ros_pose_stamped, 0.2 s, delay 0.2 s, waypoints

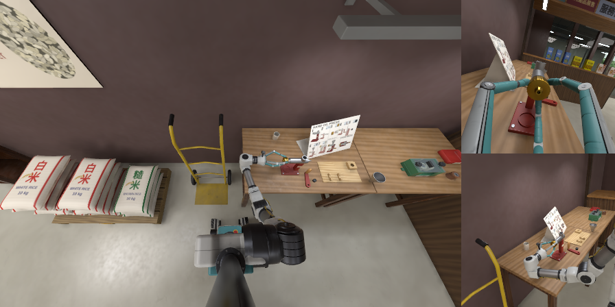R 523 -419 165, -6 -100 0, -96 6 -26, 42, tips 0 -27 198, 24 16 199, -24 14 199. Base. Camera 45 -8 1166, 48 -2 -87, -4 -100 0
pose: {position: {x: 0.5235, y: -0.4193, z: 0.1646}, orientation: {x: 0.414, y: -0.575, z: 0.547, w: 0.446}}
gripper: {position: 0.0423}
thumb: {thumb_x: 0.0000, thumb_y: -0.0266, thumb_z: 0.1982}
index: {index_x: 0.0237, index_y: 0.0157, index_z: 0.1993}
middle: {middle_x: -0.0235, middle_y: 0.0144, middle_z: 0.1991}
base: {forward: 0.0000, left: 0.0000, turn_left: 0.000}

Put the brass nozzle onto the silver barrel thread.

pose: {position: {x: 0.5232, y: -0.4265, z: 0.1659}, orientation: {x: 0.414, y: -0.574, z: 0.548, w: 0.446}}
gripper: {position: 0.0274}
thumb: {thumb_x: -0.0010, thumb_y: 0.0014, thumb_z: 0.1901}
index: {index_x: -0.0161, index_y: -0.0086, index_z: 0.1813}
middle: {middle_x: 0.0144, middle_y: -0.0056, middle_z: 0.1822}
base: {forward: 0.0000, left: 0.0006, turn_left: 0.000}
